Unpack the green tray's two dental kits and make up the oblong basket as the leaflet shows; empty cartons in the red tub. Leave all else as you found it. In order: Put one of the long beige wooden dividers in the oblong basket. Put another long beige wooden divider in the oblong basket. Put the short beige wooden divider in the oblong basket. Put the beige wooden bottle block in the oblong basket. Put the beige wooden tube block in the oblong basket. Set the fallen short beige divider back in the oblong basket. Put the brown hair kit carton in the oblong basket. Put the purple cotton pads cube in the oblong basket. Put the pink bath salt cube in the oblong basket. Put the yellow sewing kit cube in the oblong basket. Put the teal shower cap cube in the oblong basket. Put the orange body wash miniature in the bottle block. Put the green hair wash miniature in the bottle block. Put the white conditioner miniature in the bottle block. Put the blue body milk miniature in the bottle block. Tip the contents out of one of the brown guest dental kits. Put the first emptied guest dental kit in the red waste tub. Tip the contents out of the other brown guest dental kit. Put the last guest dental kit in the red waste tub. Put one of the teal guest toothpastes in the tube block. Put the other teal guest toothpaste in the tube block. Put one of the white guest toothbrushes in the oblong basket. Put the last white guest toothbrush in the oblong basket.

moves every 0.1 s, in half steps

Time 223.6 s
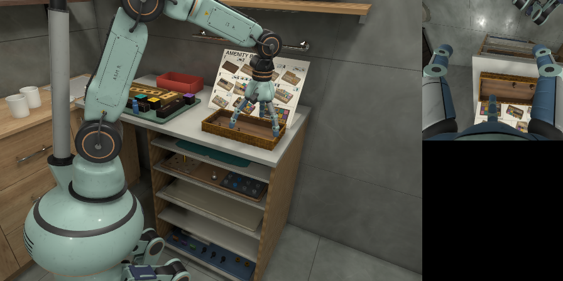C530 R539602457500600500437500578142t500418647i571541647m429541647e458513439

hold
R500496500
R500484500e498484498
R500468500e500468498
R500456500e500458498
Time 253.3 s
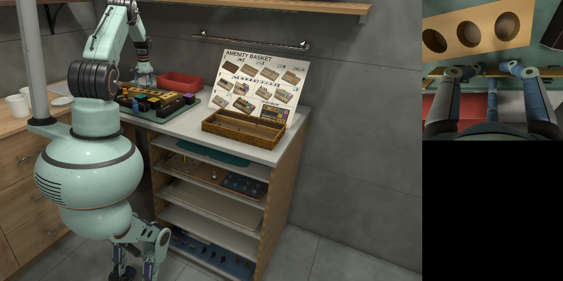C530 R411634622500600499450500586028t500478647i519511646m481511647e414529546

hold
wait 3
Rt500505500i496498500m505497500
hold
Rt500505500i496497500m505497500
Rt500505500i496497500m505497500
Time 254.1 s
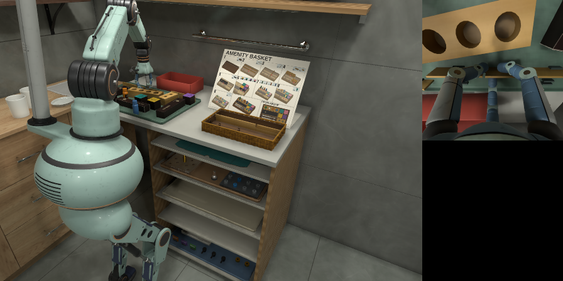C530 R411634622500600500450500586018t500483647i515509646m486508647e414530546

Rt500505500i496497500m505497500
Rt500505500i496498500m505497500
Rt500505500i496498500m505497500
Rt500505500i496498500m501499499
Rt500506500i495497500
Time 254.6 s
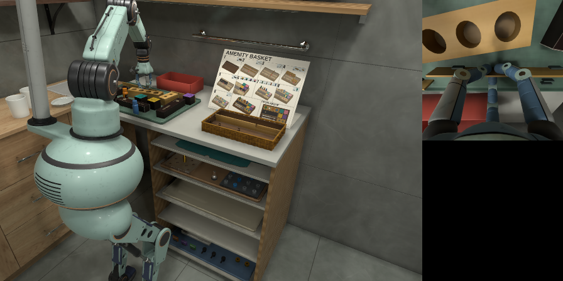C530 R411634622500600500450500586007t500489647i510506647m490506648e414530546

Rt500507500i495497500
Rt500501499i495497500
Rt500503498i497498498m506497498
Rt500507496i493496495m510494495
Rt500509496i492496494m511494495
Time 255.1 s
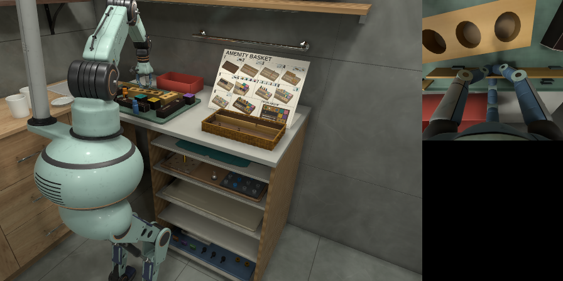C530 R411634622500600500450500586002t500492647i507503647m489506647e414530546

Rt500508496
Rt500506497i494497496m508495495
Rt500505497i495497497m507495496
hold
hold
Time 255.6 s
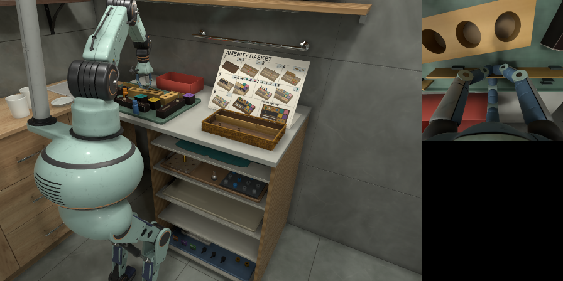C530 R411634622500600500450500586002t500493647i507503646m490507647e414530546

R500490500t500507496i492496495m510493494
R500480500t500508496i491495495m511493494
R500470500
R500464500
R500462500
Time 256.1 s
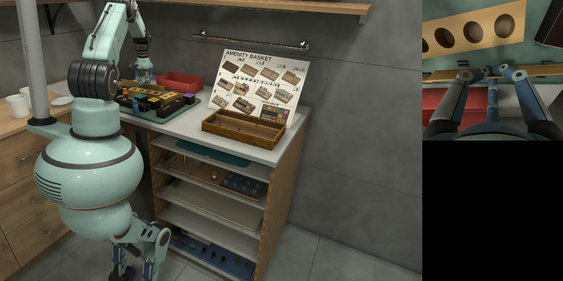C530 R411627622500600500450500586001t500493647i507503646m490506647e414527545

R500468500t500508496
R500482500
hold
hold
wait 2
R518498485
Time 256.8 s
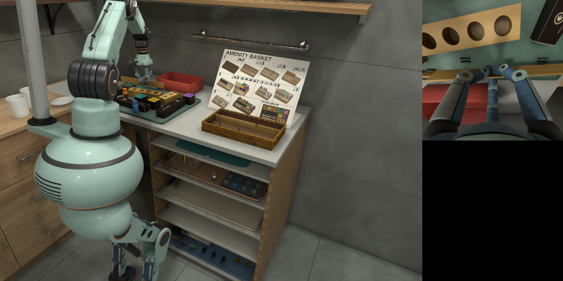C530 R411623622500600500450500586001t500493647i507503646m490506647e414525544

R542496464
R565494441
R578494427502502500500t500509495i490495494m511492493
R587492418m512492493
R591490414t500510495i488494493m513491492
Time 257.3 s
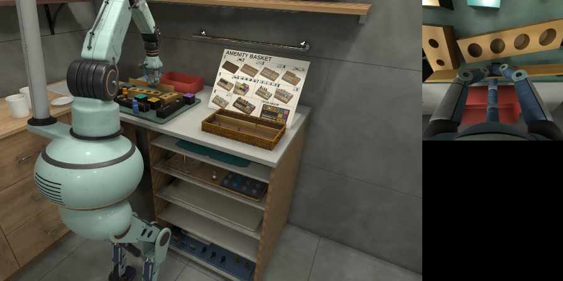C530 R429622606500600501450499587001t500493646i506503646m490506647e423511533

R593492415t500511494i487493492m515491491
R596494411500500500500
R594496413
R594498413
R593500415
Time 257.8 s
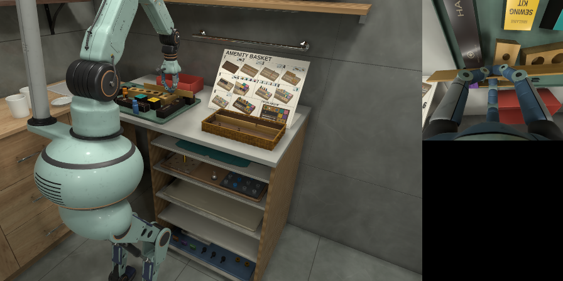C530 R455621582499600502450498587001t500494646i506503646m490506647e434501520

R593500415500502500500
R594500413
R596500413
R594502413
R594502413500500498500
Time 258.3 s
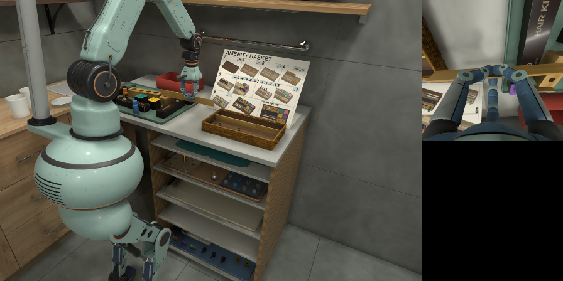C530 R481621558499600502451497587001t500494646i506503646m490506647e444497509

R593500415
R594500413500502500500
R593502415
R593502417
R593502415500500498500
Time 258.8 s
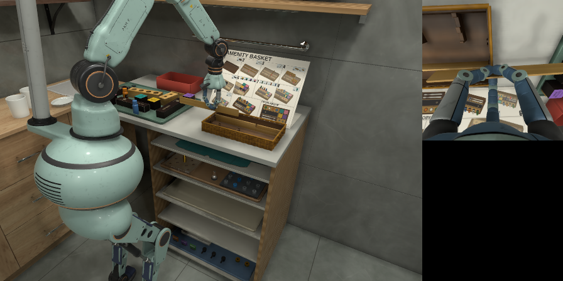C530 R507621535498600503452496587001t500494646i506503646m490506647e455498500

R591502414
R591502418
R584502423500502500500
R577502430
R568502437
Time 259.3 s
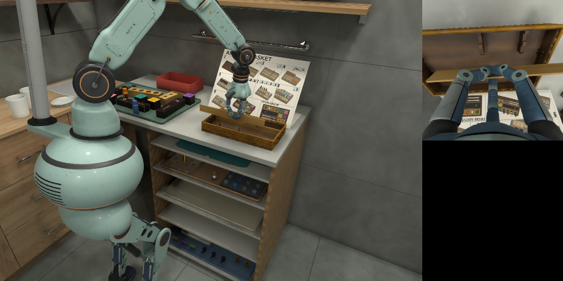C530 R530622513498600504452495588001t500494646i506503646m490506647e468503491

R556502450
R537500467500500498500
R519500483
hold
hold
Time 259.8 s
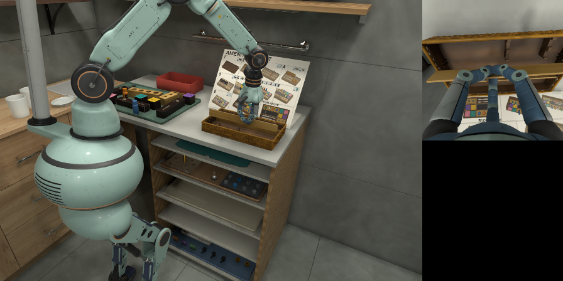C530 R539622505499600505452495588001t500494646i506503646m490506647e473506488

hold
hold
R502512500
R504522499502502500500
R504516501
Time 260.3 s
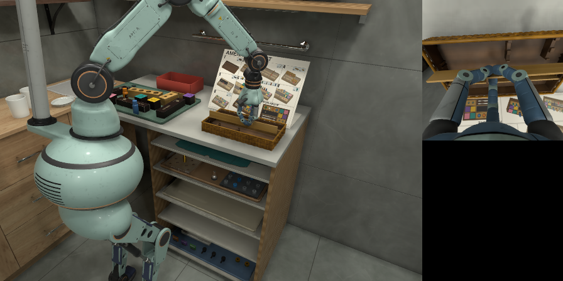C530 R539624505499600505453495588001t500494646i506503646m490506647e474508488

hold
R500500500
hold
hold
R500502500500500498500
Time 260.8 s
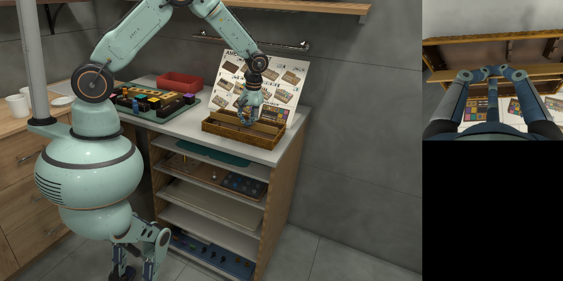C530 R540625505499600505453495588001t500494646i506503646m490506647e474508488

R500506498499500496500
R498506500
R496504501498500498500
R496504501500500500500
R498508502502500502500
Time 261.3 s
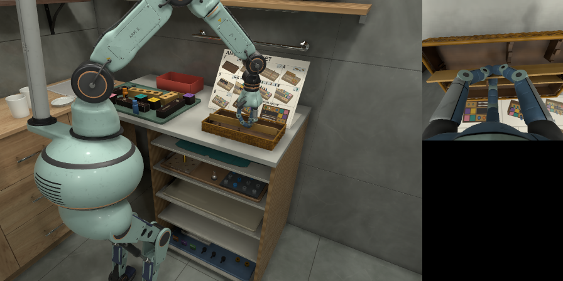C530 R539627505501600505453496588001t500494646i506503646m490506647e474508488

R502510500501500504500
R502510498
R502508498
R502504500
R502502500
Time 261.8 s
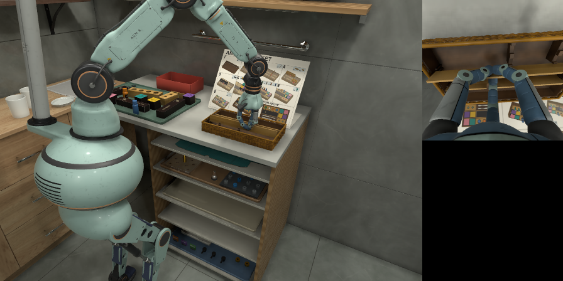C530 R540629505499600505453495588001t500494646i506503646m490506647e476509488

R498502498
R499502496m514490491
R502504500t500509495i489494493m512491492
R503506507t500508496i491496495m510493494
R502506502
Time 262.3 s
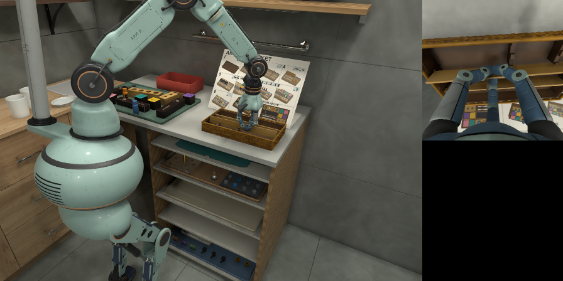C530 R540630505499600505453495588001t500494646i506503646m490507647e476510489

R497504493
R497506493i491495494m511492494
R500508500
R502510502m511492493
R502508502m510492494
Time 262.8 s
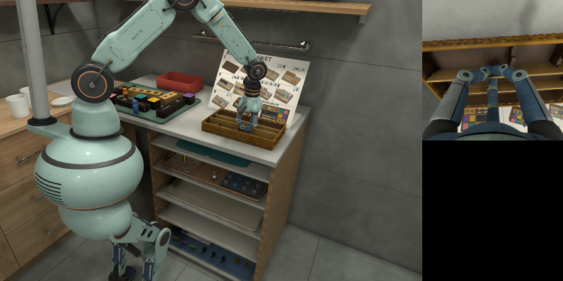C530 R539632505499600505453495588001t500494647i506503646m490507647e477511489

R500506500
R500506500
R500508500
R500508500
R500506500
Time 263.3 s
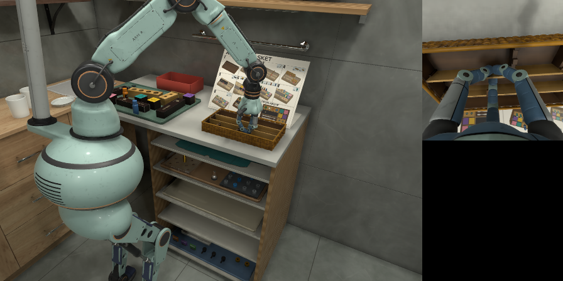C530 R540634505499600505453495588001t500494647i506503646m490506647e478512489

R500504500
Rt500509495i490495494m512492493
Rt500510495i489494493m513491492
Rt500511494i487493492m514490491
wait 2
Rt500507496i492496495m509494495
Rt500501499i499499499m502499499
Rt500498500i502501500m499501500
Rt500496500i503502500m497502500
Rt500493500i504503500m495502500
Rt500493500i504503500m495502499
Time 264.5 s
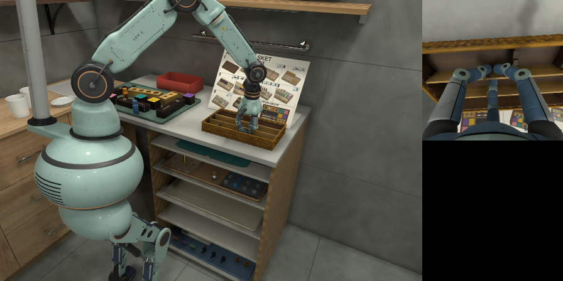C530 R540634505499600505453495588011t500488646i510505646m486509647e478512489

Rm499500500
Rt500499500m501499500
Ri501501501
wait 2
R500484500t500496500i504503500m498501500
R497466506500502500500t500494500i507504500m496502500
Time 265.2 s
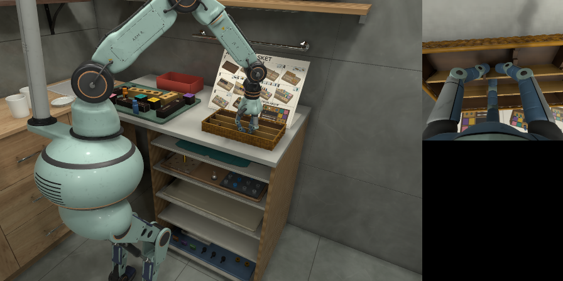C530 R540633505499600505453495588015t500484646i513508647m486508647e477512489

R485452522500506500500i505503500
R470448542498512502500
R450460567495518503500
R436476590495524503500
R431486599495528503500
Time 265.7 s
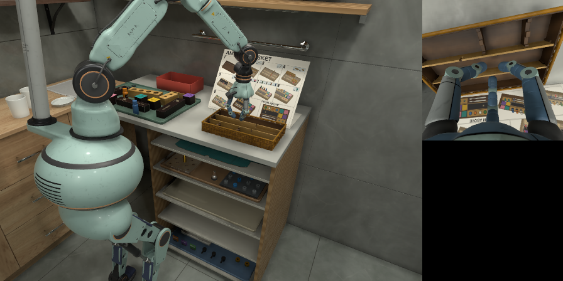C530 R529622519499600503466497594025t500479646i518510647m483510647e467504494

R429486599495528503500
R429484599496528501500
R431486595496528501500
R429486599495528503500
R429486599495528503500
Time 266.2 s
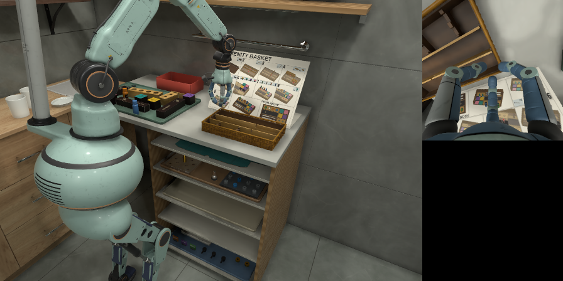C530 R510618546497600498492501600025t500479646i518510647m483510647e457502505

R431486599496528501500
R431486599496528501500
R429486599496528501500
R429488599494528501500
R429496599494528501500
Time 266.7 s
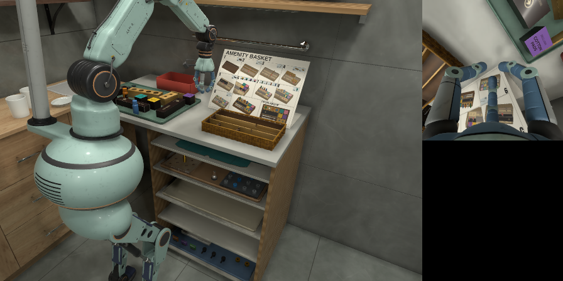C530 R492614570496600494516506599025t500479646i518510647m483510647e449506517

R429506597496528501500
R434516591496526499500
R439520586496524499500
R444520577498522500500
R452520568498520500500
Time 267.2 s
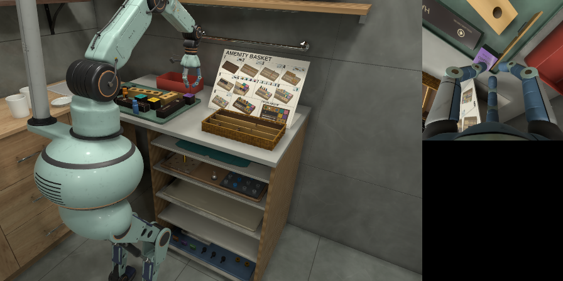C530 R472617597495599490541512590025t500479646i518510647m483510647e443518532

R462518553498516500500
R474512537498510500500
R485506520500506500500
hold
hold
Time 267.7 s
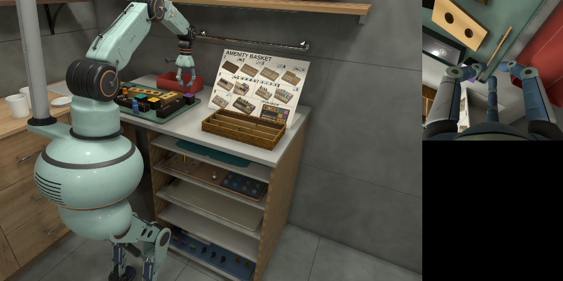C530 R466620606494599489550513586025t500479646i518510647m483510647e441525538

hold
hold
R500518498
R499536496
R497548493
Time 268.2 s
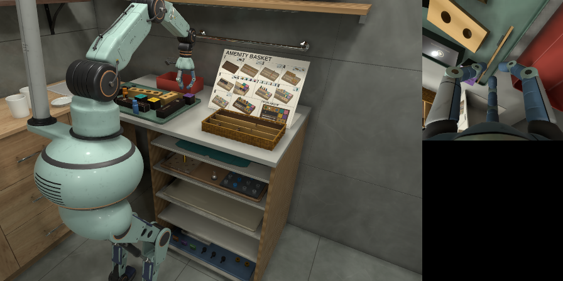C530 R466624605494599489549513586025t500479646i518510647m483510647e441526539

R499548496
R498544498
R500532498
R500516500
hold
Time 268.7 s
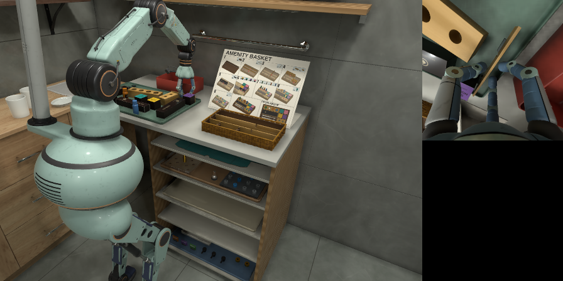C530 R465634605494599489549513586025t500479646i518510647m483510647e442530541

hold
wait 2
Rt500505500i496497500m505497500
hold
Rt500505500i496497500m505497500
Rt500505500i495498500m505497500
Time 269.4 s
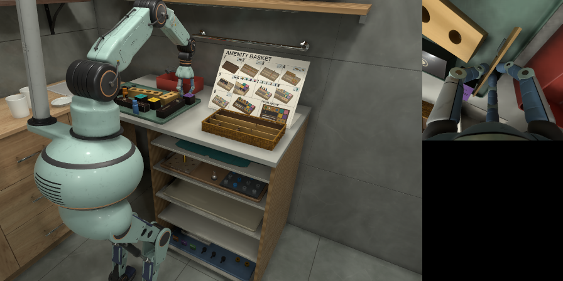C530 R465634605494599489549513586014t500485647i514508647m487507647e442530541

Rt500505500i495498500m505497500
Rt500505500i495498500m505497500
Rt500499500i495497500m506497500
Ri495497499m506497499
Ri495497500
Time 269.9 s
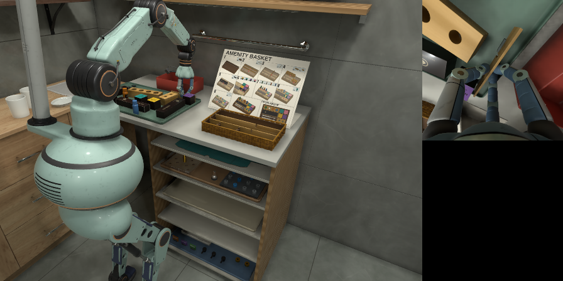C530 R465634605494599489549513586004t500485647i508504647m494504648e442530540

Rt500504499i498498499m503497498
Rt500508497i494497496m507495495
Rt500509496i492496494m510494494
hold
Ri492496495
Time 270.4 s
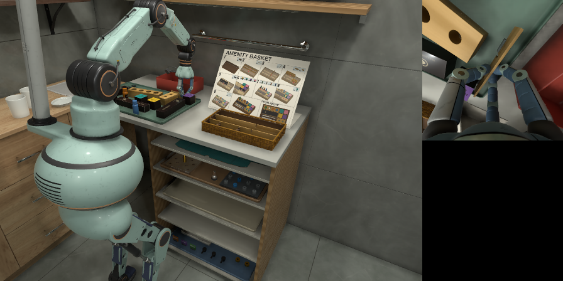C530 R465634605494599489549513586001t500488647i507504646m495503647e442530541

hold
hold
R500490500t500510495i488493492m513492491
R500480500t500512495i487493492m514491491
R500470500m514491490
R500464500
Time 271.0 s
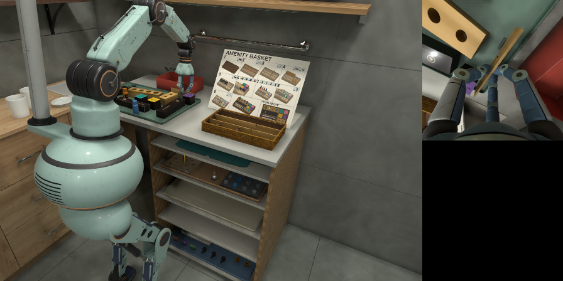C530 R465629605494599489549513586001t500489647i507504646m495504647e442528540

R500462500t500511494i487492492m514491490
R500468500
R500480502
hold
R500500500
hold
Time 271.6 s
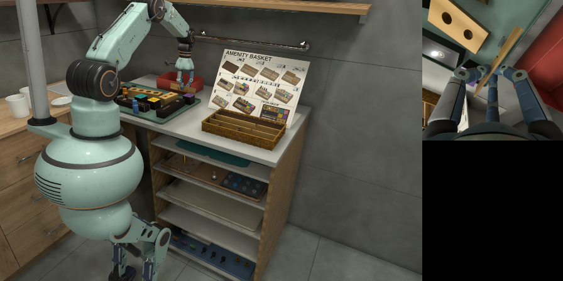C530 R465623605494599489549513586001t500489646i507504646m495504647e441525538

hold
R515492482500508500500
R532482462500518498500
R551480441501528496500
R564484424499534496500
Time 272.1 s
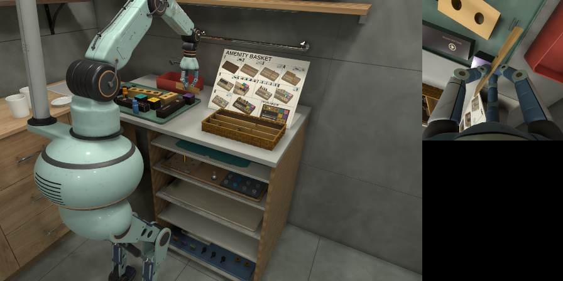C530 R474620595494599490563511577001t500489646i507504646m495504647e444519533

R574488412499540496500
R578488408499542494500
R578486406499542494500
R578486406499542494500
R578488406501544494500
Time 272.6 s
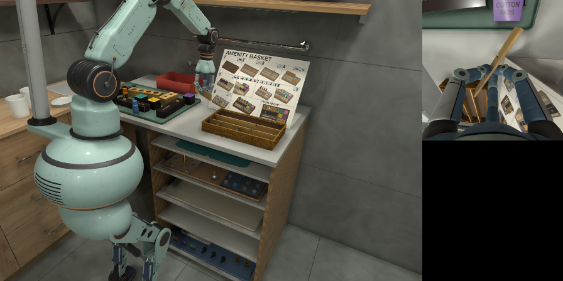C530 R495617570495600493588508546001t500489646i507504646m495504647e451509519

R578488406501544496500
R580494407499544496500
R580500407499544496500
R578508408501542496500
R578512406501542496500
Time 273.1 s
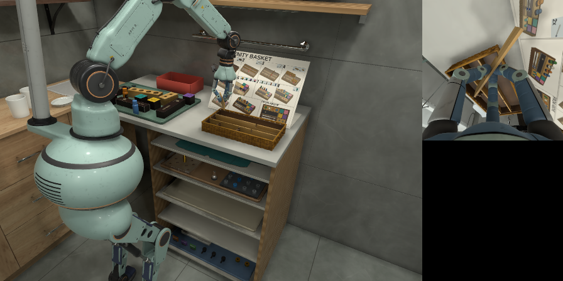C530 R517617544496600496600505506001t500489646i507504646m495504647e460505507

R577514406499542496500
R576512408499542496500
R576512412501542496500
R573512414501540496500
R566510423501536496500
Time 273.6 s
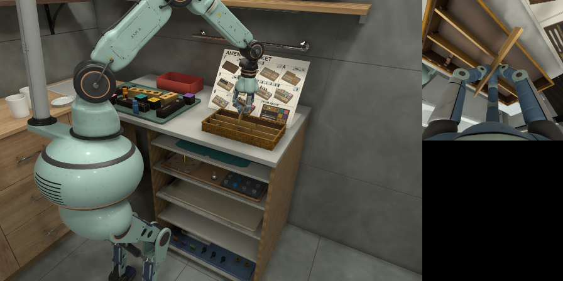C530 R536620522497600497595502470001t500489646i507504646m495504647e471509497

R557510432501532496500
R546508446501524496500
R532506462498518498500
R517502480
hold
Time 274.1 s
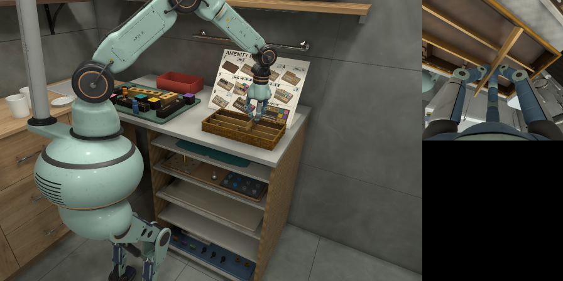C530 R547622509498600498587501451001t500489646i507504646m495504647e477513491

hold
hold
hold
R500512502502500500500
R502524502
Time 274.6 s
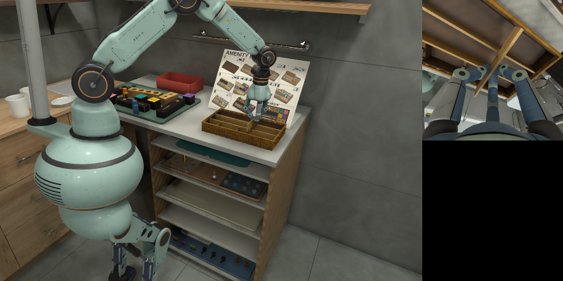C530 R547624509498600499587501451001t500489646i507504646m495504647e478513491

R502518500
hold
hold
R500500500
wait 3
R500502500
R502506500500502500500
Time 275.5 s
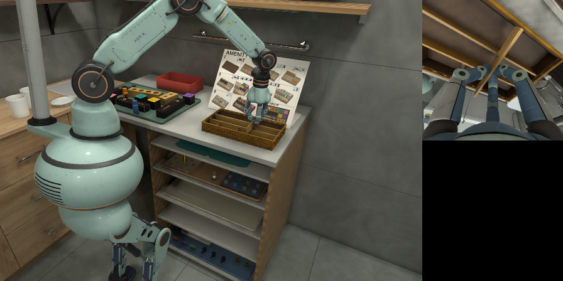C530 R547625509498600499587501451001t500489646i507504646m495504647e479514491

R504506501
R502504500
R500504500
R496504499
R494502499
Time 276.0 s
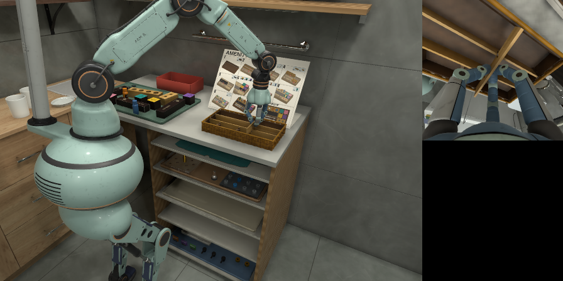C530 R547627509498600499587501451001t500489646i507504646m495504647e479515491

R496500499
R500502500
hold
R502502500
R502504500
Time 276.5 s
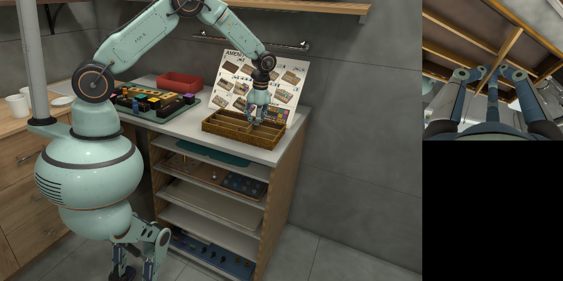C530 R547627509498600499587501451001t500489646i507504646m495504647e479515491

R500508500
R500510500
R500510500
R502508500
R502506498
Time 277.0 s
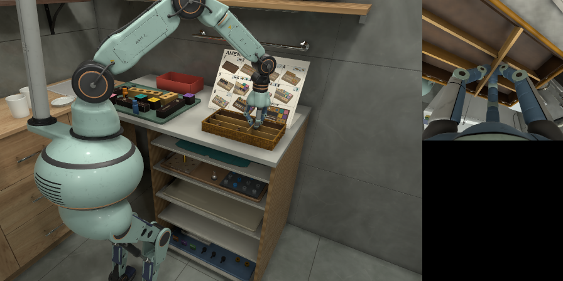C530 R547630509498600499587501451001t500489646i507504646m495504647e480516492

R502504498500496500500
R500502500500492500500
R498502502
R496502501500504500500
R498502502500510500500
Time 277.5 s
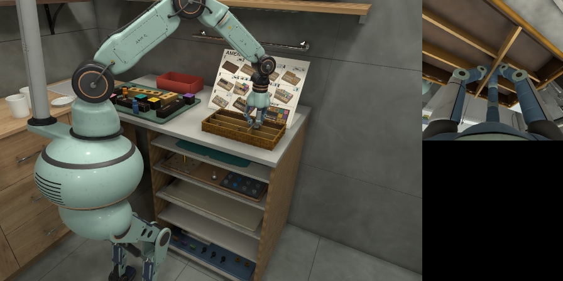C530 R547630509498600499587501451001t500489646i507504646m495504647e480517492

R500504500500512500500
R502504498500506500500
R502502498500496500500
R500504498500492500500
hold
